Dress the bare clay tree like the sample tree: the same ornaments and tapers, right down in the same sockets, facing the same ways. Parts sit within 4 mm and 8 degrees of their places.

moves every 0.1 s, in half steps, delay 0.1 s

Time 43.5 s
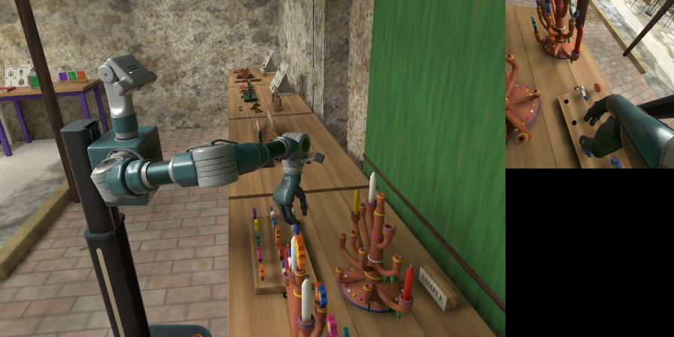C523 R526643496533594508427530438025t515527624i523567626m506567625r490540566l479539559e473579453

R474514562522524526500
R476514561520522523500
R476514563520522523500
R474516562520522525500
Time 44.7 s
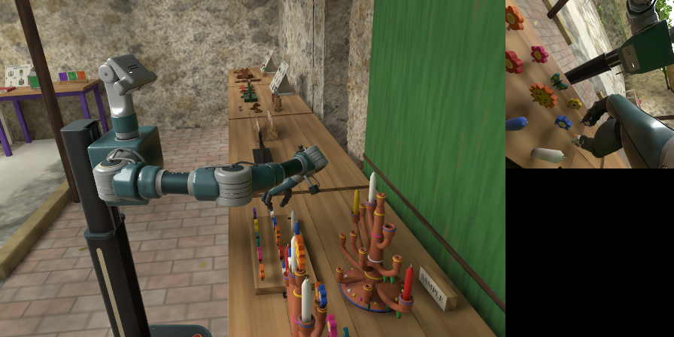C523 R511653533488591540401492488025t515527624i523567626m506567625r490540566l479539559e481601469

R488528535507508513500
R490528527
R493520520
R495510510
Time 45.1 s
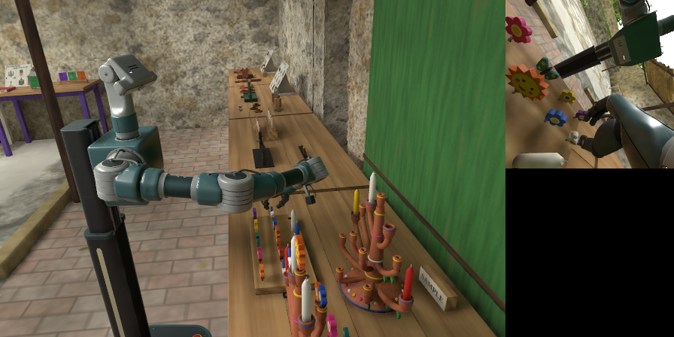C523 R508658541482587545402482494025t515527624i523567626m506567625r490540566l479539559e481607473

hold
hold
R498500502
hold
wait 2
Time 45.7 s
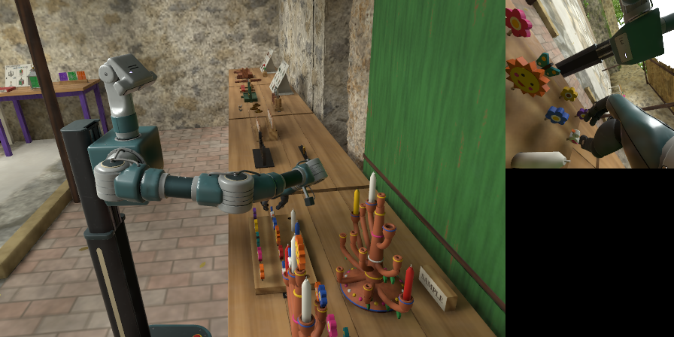C523 R508660542482587546402483494025t515527624i523567626m506567625r490540566l479539559e481608474

R498500500
hold
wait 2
R497516512500498500500
R496532524502496500500
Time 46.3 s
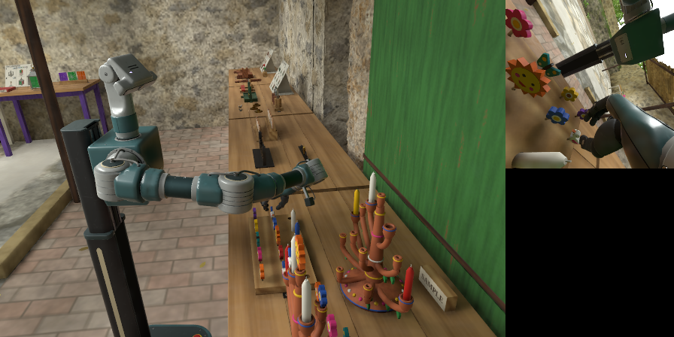C523 R508660542482587546402483494025t515527624i523567626m506567625r490540566l479539559e481608474

R494542530
R494542528t500502500i500498500m500498500
R497538522t500505499i500496499m500498499
R497530518t500502500i500498500m500499500
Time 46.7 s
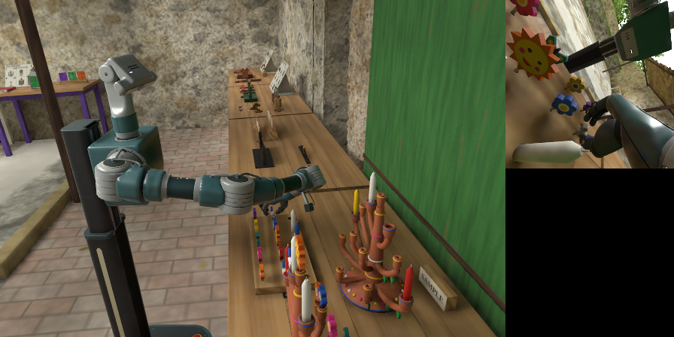C523 R508668547481587546402482492023t515528624i523566626m506566625r490540566l479539559e481612480

R497516510
hold
R498500502
Rt500502500i500496499m500497500
Rt500505500i500493499m500495500
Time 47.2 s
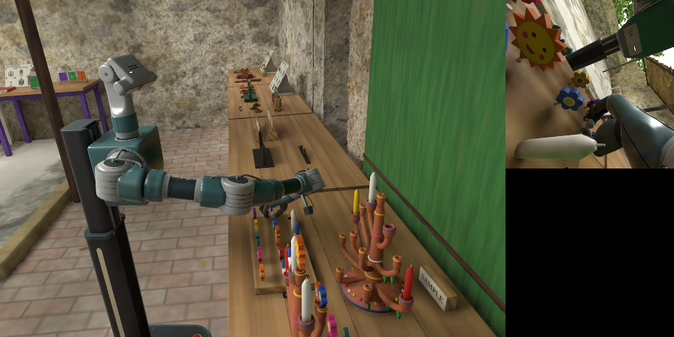C523 R508672549481587546402483492021t515529624i523565626m506565625r490540566l479539559e481615483

Ri500494500m500495500
Rt500505500i500496500m500495500
Rt500500499i500501500m500495500
Rt501505498i500498499m500499499
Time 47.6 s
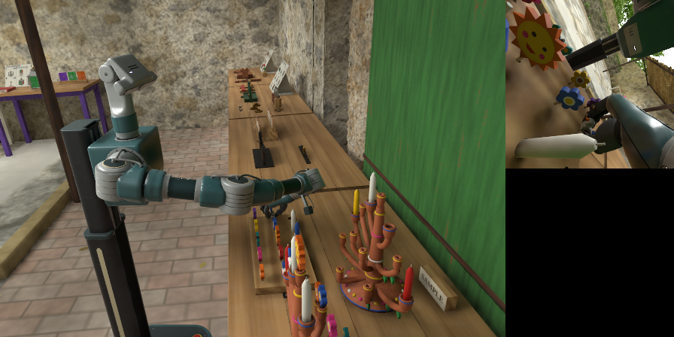C523 R508672549481587546402483492012t515532625i524559626m506560626r490540566l479539559e481615483

Rt501511497i499495499m500497498r500500498l500500498
Rt501517495i499492498m500495497r500500497
Ri499492497m500493497r500500497l501500497
Ri499491497m499492497r500500497
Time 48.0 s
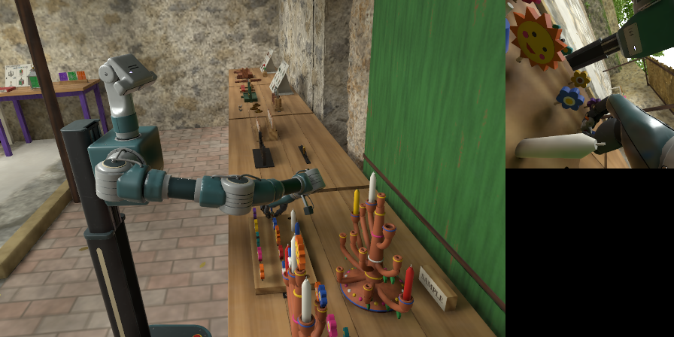C523 R508672549481587546402483492010t515534624i524558626m506560625r490540564l479540558e481615483

Rr500500497l501500498
Rt502516495i498492497r500500497l500500498
Rm500493497r500500497l500500498
R496496500
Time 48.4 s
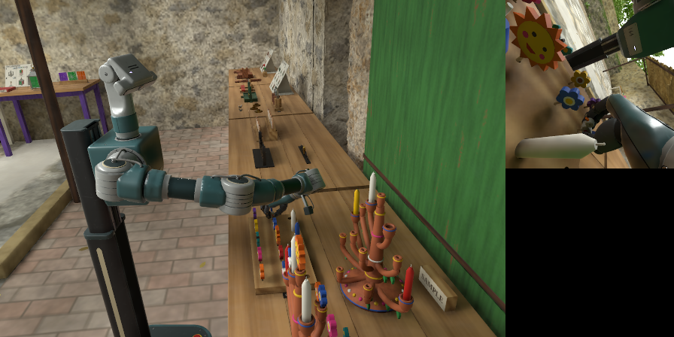C523 R508672549481587546402483492009t515534624i524558625m506559625r491540561l479540555e481615483

R496478502r500501497l500501498
R498456502
R498442502498498498500
R496436500498496494500r499501499l500501499e507456490
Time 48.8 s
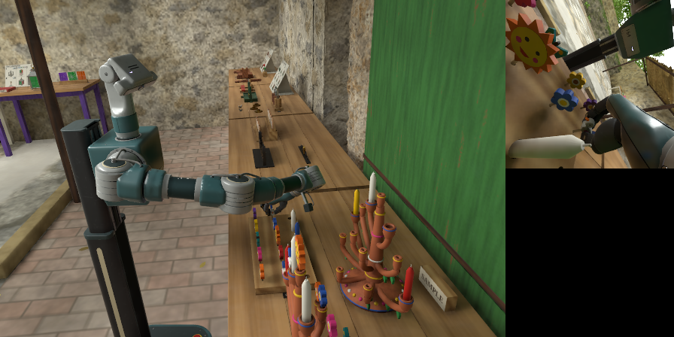C523 R508667549481587546402483492009t515534624i523558625m506559625r491541557l479540552e481613482

R498426498499490488500
R501420492497488484500
R503436486495484482500r500502499
R505458478493482480500
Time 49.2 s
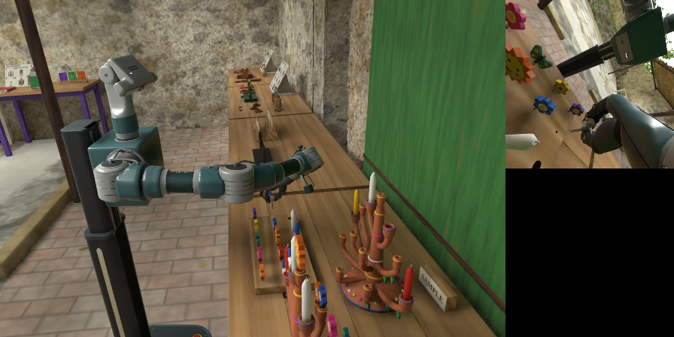C523 R508653548485589544401490487009t515534624i523558625m506559625r490541557l478541552e482602479

R510474475494478476500
R512480471492476473500
R512484467490476473500
R512486465490476471500
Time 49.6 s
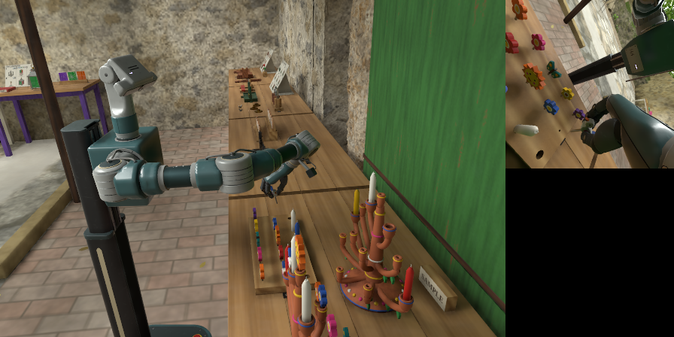C523 R511646542495592538404506472009t515534624i523558625m506559625r490543556l478541551e481594476

R513486461490474471500
R513486459490474471500
R515488459490476471500
R515488461488474473500
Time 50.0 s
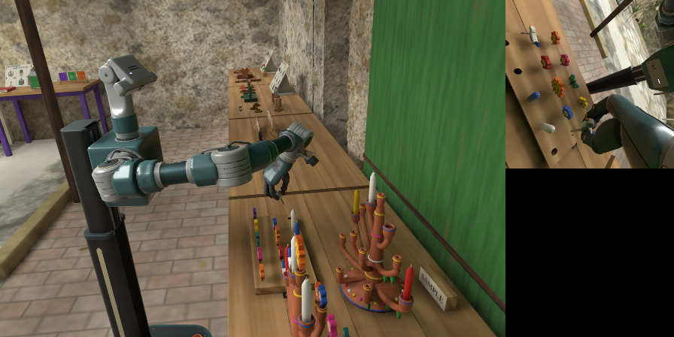C523 R514644533508594532414522454009t515534624i523558625m506559625r490543556l478541551e480587471

R517488459486474475500
R517486459483474477500
R517486457481474479500
R515486457481472481500
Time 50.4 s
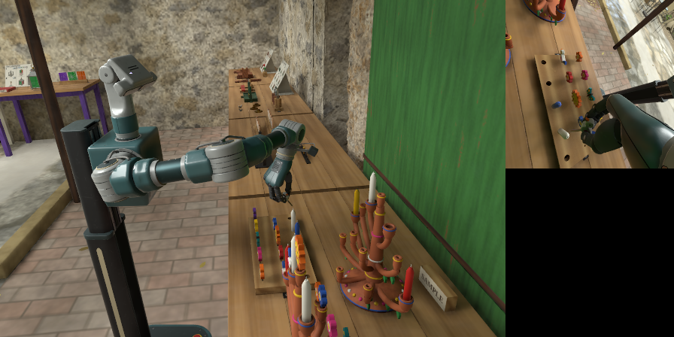C523 R519641524520594526429532437009t515534624i523558625m506559625r490543556l478541551e478581466

R517486457481472479500
R517488457481472479500
R517488459481472479500
R515488459481474479500
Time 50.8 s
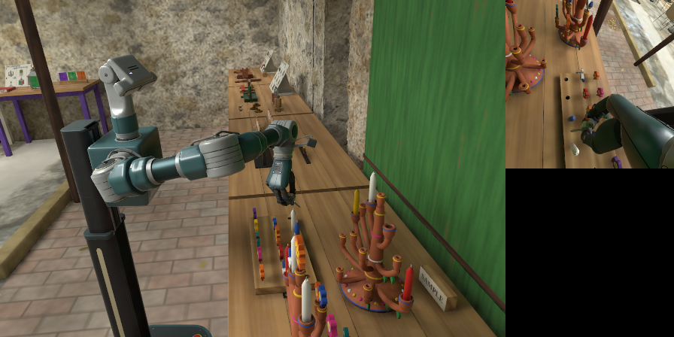C523 R523639514529594519449532420009t515534624i523558625m506559625r490543556l478541551e475576461

R517486457479472483500
R519486455477472486500
R519486455475472488500
R519486455475472488500
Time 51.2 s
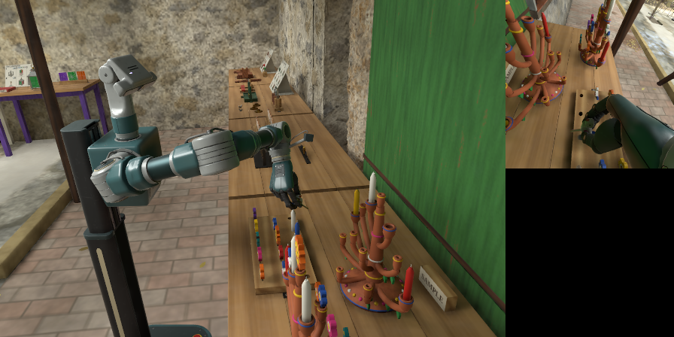C523 R527636505538592512470525408009t515534624i523558625m506559625r490543556l478541551e472572457

R519486455475472490500
R519486453475472490500
R517486453475472490500e483480479
R517486455475472490500
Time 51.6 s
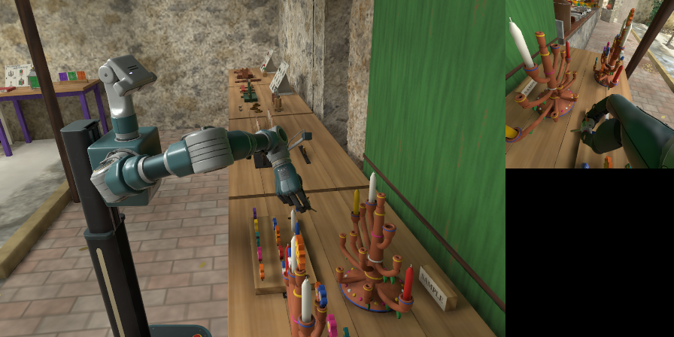C523 R532634494543590504492509401009t515534624i523558625m506559625r490543556l478541551e469569452

R519486455474472494500
R521488453474472500500
R521484451474472502500
R521484453474472502500
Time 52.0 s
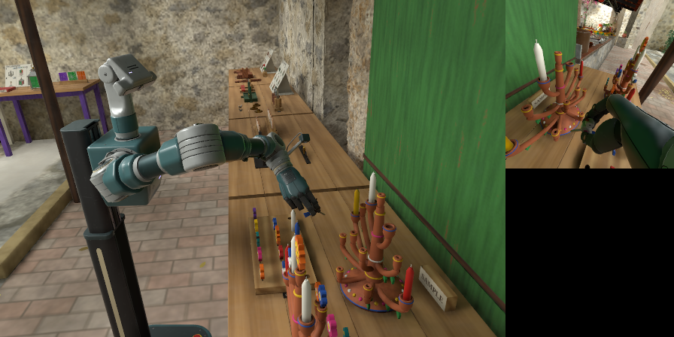C523 R537631484546589498513491401009t515534624i523558625m506559625r490543556l478541551e466565447

R521484453474470502500
R519486453474470502500
R519486453474472502500e480510465
R521486453474472504500e480514463
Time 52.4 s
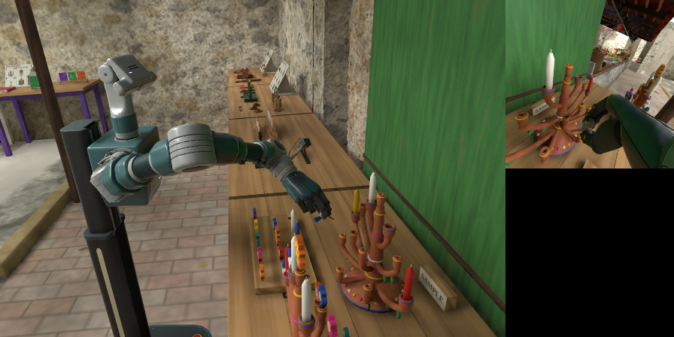C523 R541628473545589491534474410009t515534624i523558625m506559625r490543556l478541551e461563442

R521488455475472508500e480516463
R521484455475472512500e479518460
R521484455477472515500e478516464
R521486453477474515500
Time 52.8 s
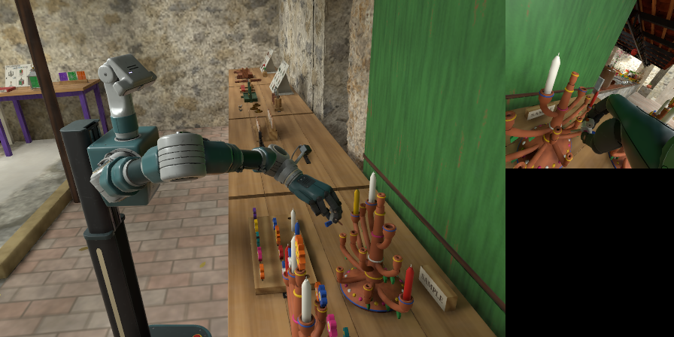C523 R546626463542589484553461424009t515534624i523558625m506559625r490543556l478541551e457566434

R521486455477474513500
R519486455477472513500e478518468
R519486455477472515500e480520469
R519486453479472517500e481512477
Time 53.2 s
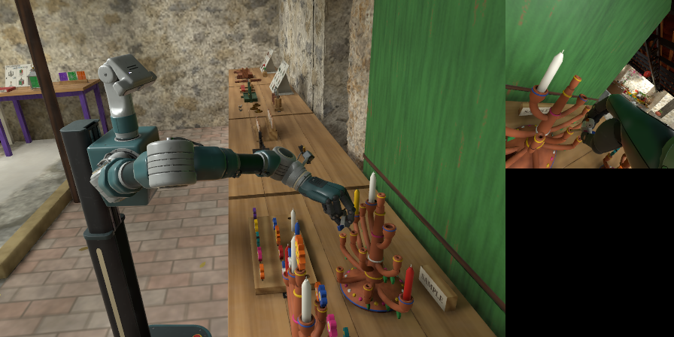C523 R551623453537590477570457444009t515534624i523558625m506559625r490543556l478541551e452567428

R521484457479472519500e485512481
R521484457481474521500e489516483
R521486455483474521500e493508489
R521486457483474521500e494500496
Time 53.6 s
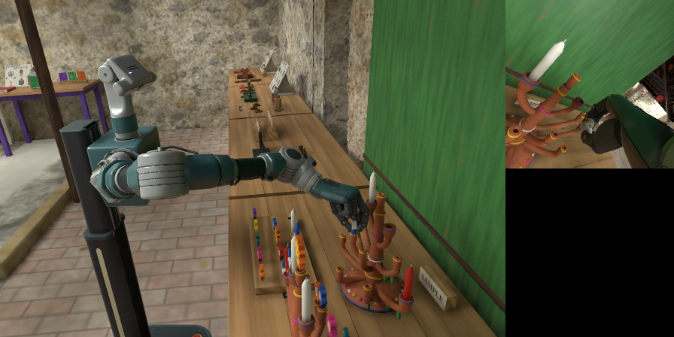C523 R555621443529591470585461465009t515534624i523558625m506559625r490543556l478541551e449570424

R521486461483474521500e502510498
R520488465482474523500e508514501
R520490469483474521500
R524490476485476519500
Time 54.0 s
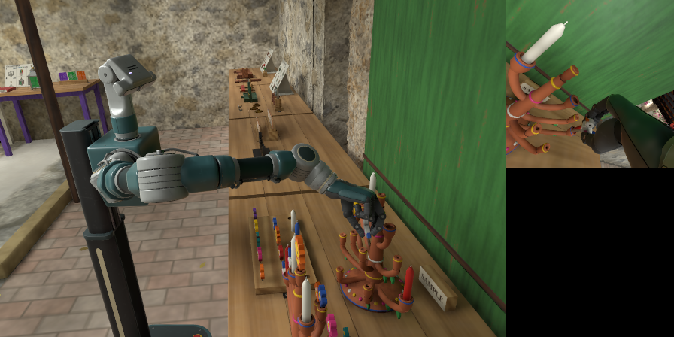C523 R560618434521591464595473486009t515534624i523558625m506559625r490543556l478541551e449571424

R539492483487482515500
R555494488491488511500
R556500496496492506500
R544506501498496502500
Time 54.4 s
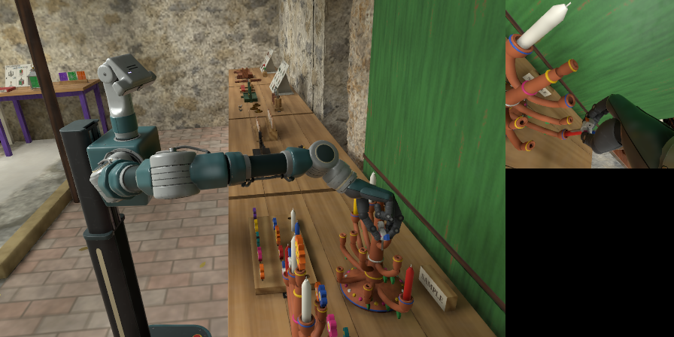C523 R568617429515590458599484502009t515534624i523558625m506559625r490543556l478541551e456572430

R524504502498498500500
R508500501
R500498502
hold
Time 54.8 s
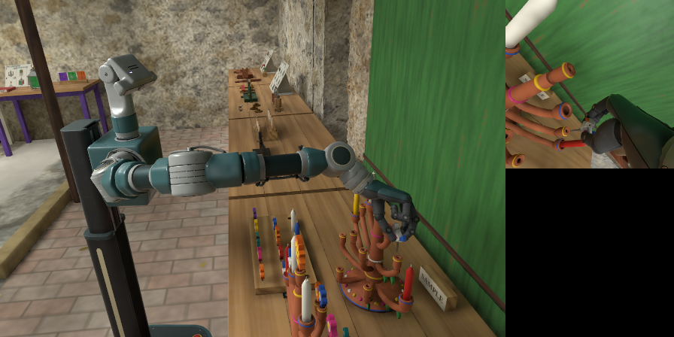C523 R575618428515589458599486504009t515534624i523558625m506559625r490543556l478541551e461575435

hold
hold
R500504504500504500500
R502510504502506500500
R500516504
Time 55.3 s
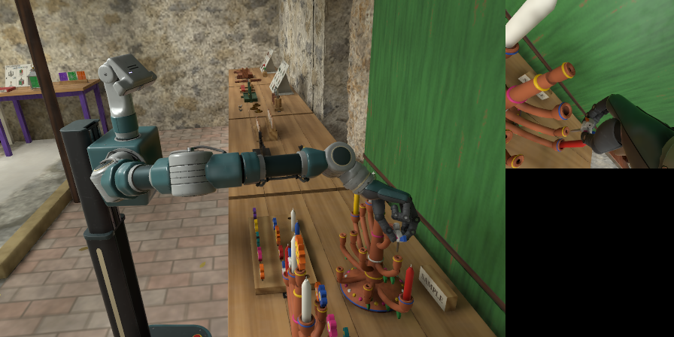C523 R575619428515589458599485503009t515534624i523558625m506559625r490543556l478541551e462575435

R498516502
R496518500
R496518502
hold
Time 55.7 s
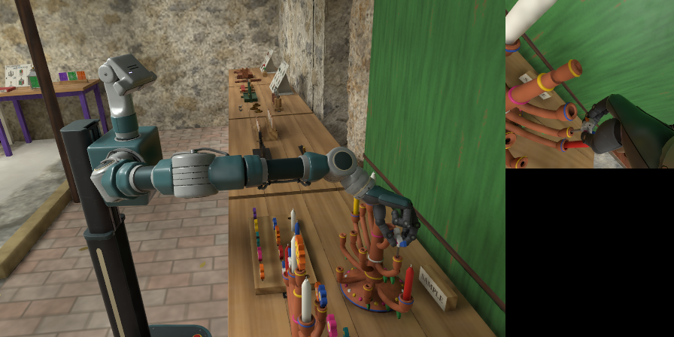C523 R576622428514590458599485501009t515534624i523558625m506559625r490543556l478541551e463576436

R498502504
hold
hold
hold
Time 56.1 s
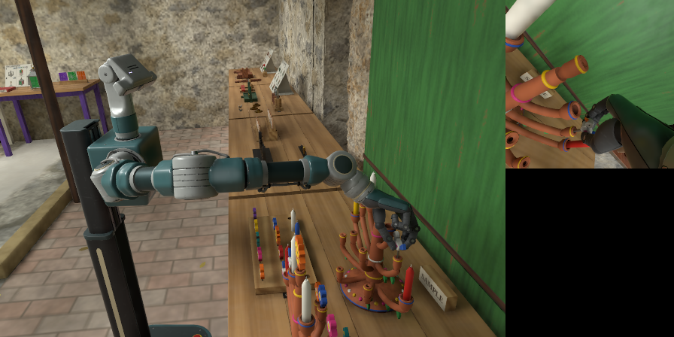C523 R576624428514590458599485501009t515534624i523558625m506559625r490543556l478541551e463577436

hold
R496496504
hold
hold
hold
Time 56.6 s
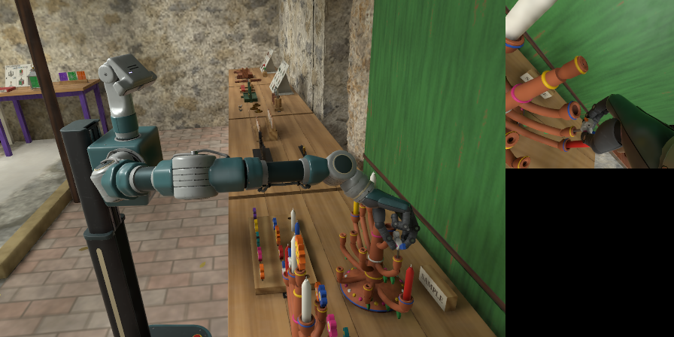C523 R576624428514590458599485501009t515534624i523558625m506559625r490543556l478541551e463577436

R498504504
R498512504
R496516504
R496514504t501512496i499494498m500495498
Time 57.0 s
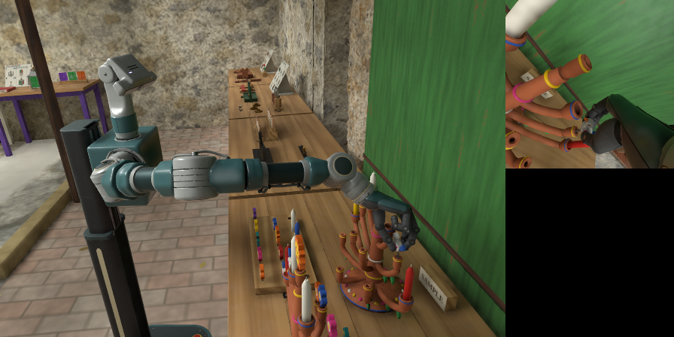C523 R576626428514590458599485501009t515534624i523558625m506559625r490543556l478541551e463577436

R496508504t500504499i500498499m500498499
Rt500499500i500501500m500501500
Rt500499500i500501500m500501500
Rt500498500i500502500m500502500
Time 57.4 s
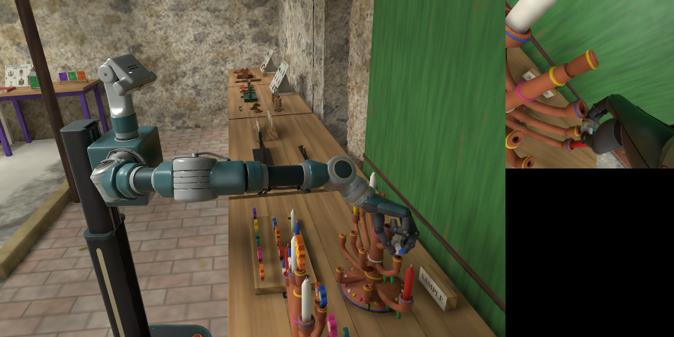C523 R576627428514590458599485501012t515532625i524559625m506560625r490543556l478541551e463578435

Rt500498500i500502500m500502500
Rt501496500i500506500m500505500r500499501l500499501
R498498502r500499502l500499504
Rr500498506l500499503
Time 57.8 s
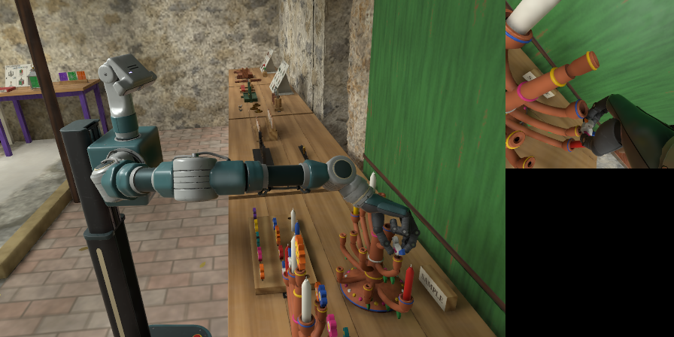C523 R576627429514590458599485501020t515529625i524563625m507564625r490542557l478541552e463578435

Rt500499500r500499504l501498504
Rr500497504l501498503
Rr500498503l501499503
Rr500499503
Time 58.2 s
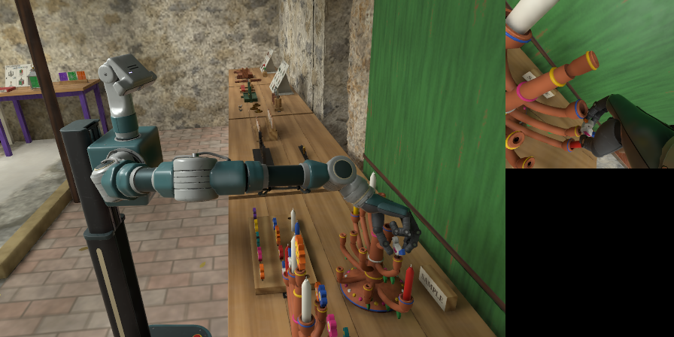C523 R576627429514590458599485501023t515528624i524566625m507565625r490539562l479538557e463578435

Rl500500502
hold
R496496504r500501501
R495480512r500501501l500501501
R495462522r500501501
R494450528
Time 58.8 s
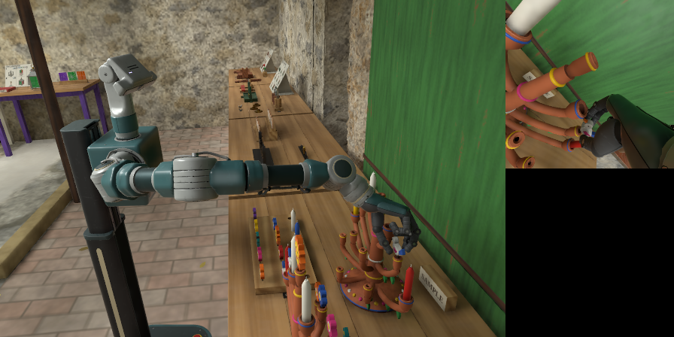C523 R576626429514590458599485501023t515528624i524566625m507565625r490540565l478539559e463578435

R486450527t500499500i500501500m500501500
R463454520
R437462516
R418490525502500502500
